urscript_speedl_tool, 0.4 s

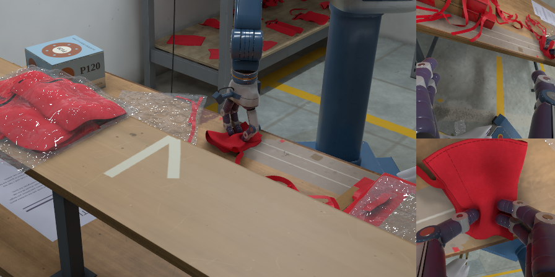R 94 822 1468, -1 100 2, -57 -2 82, 23, tips 0 -18 141, 12 23 144, -12 21 144. L 593 686 1424, -66 57 -49, -73 -33 60, 126, tips 0 75 145, 12 -74 147, -12 -74 147. Camera 1598, 1 49 87, 100 -2 0

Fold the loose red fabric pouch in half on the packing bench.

speedl(in_tool([0.001, 0.013, 0.007, 0.00, 0.01, -0.01]), a=5) # right
rq_move(251) # right
set_thumb([0.000, -0.008, 0.012]) # right
set_index([0.000, -0.002, 0.007]) # right
set_middle([0.000, 0.000, 0.008]) # right
speedl(in_tool([0.000, 0.000, 0.000, 0.00, 0.00, 0.00]), a=5) # left
rq_move(0) # left
set_thumb([0.000, 0.000, 0.000]) # left
set_index([0.000, 0.000, 0.000]) # left
set_middle([0.000, 0.000, 0.000]) # left
